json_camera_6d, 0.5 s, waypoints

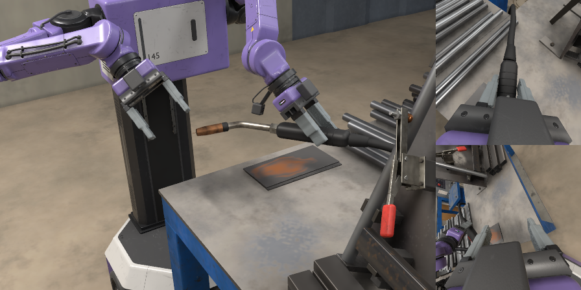R -104 -51 1103, 60 79 -13, -79 61 5, 80. L 226 -24 1152, 62 78 -3, -56 41 -72, 43. Camera 633, -7 -89 -46
{"right": {"position": [-0.104, -0.051, 1.103], "rotation": [-0.117, -0.078, -0.990, -0.790, 0.612, 0.045], "gripper": 0.080}, "left": {"position": [0.226, -0.024, 1.152], "rotation": [0.553, -0.468, -0.689, -0.557, 0.408, -0.724], "gripper": 0.043}}

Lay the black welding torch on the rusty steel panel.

{"right": {"position": [-0.105, -0.051, 1.104], "rotation": [-0.118, -0.079, -0.990, -0.790, 0.612, 0.045], "gripper": 0.080}, "left": {"position": [0.224, 0.021, 1.213], "rotation": [0.549, -0.466, -0.694, -0.557, 0.415, -0.719], "gripper": 0.033}}
